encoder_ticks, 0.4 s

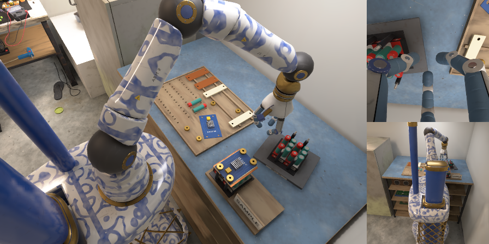R joints -19 43 -50 94 36 61 -105, 536 -127 975, -1 -1 -100, 45 90 -1, 29, tips 0 -23 146, 19 12 147, -20 11 147. Torso joints 568. Base. Camera 16 -317 1597, 38 48 -79, 79 -61 2
1826,2540,1475,3114,2461,2746,852,29,0,-23,146,19,12,147,-20,11,147,568,0,0,2048

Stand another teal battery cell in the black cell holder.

1667,2477,1480,3209,2428,2699,908,30,0,-23,147,19,11,147,-20,11,147,567,0,0,2048
